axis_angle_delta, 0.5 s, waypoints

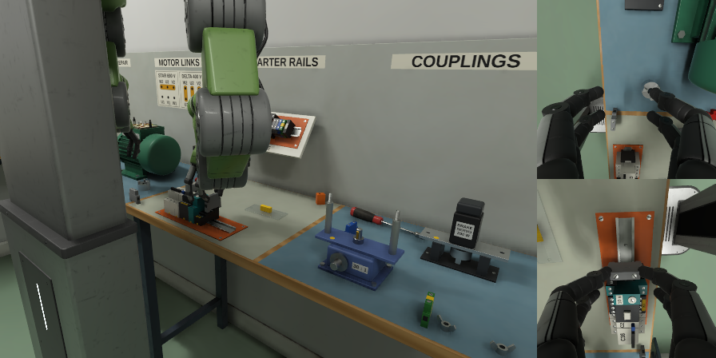R 302 102 98, 0 0 -100, -100 0 0, 33, tips 19 -26 146, 18 23 146, -18 48 149, -18 -48 150. L 292 547 140, 0 0 -100, 100 0 0, 61, tips 19 38 147, 18 -39 147, -18 -39 147, -18 38 147. Base. Camera -328 -606 439, 75 58 -30, 62 -79 1

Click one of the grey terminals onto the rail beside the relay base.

right position: 0.0 0.2 -0.9; gripper: 1.8; thumb: 0.0 3.7 -1.9; index: 0.0 -5.1 -3.3; middle: 0.0 1.2 -0.1; ring: 0.0 -1.3 -0.1
left position: 0.0 0.0 0.0; rotation: 0.97 0.26 0.01 0.1; gripper: 6.1; thumb: 0.0 0.0 0.0; index: 0.0 -0.1 0.0; middle: 0.0 0.0 0.0; ring: 0.0 0.0 0.0
base: 0.0 0.0 0.0
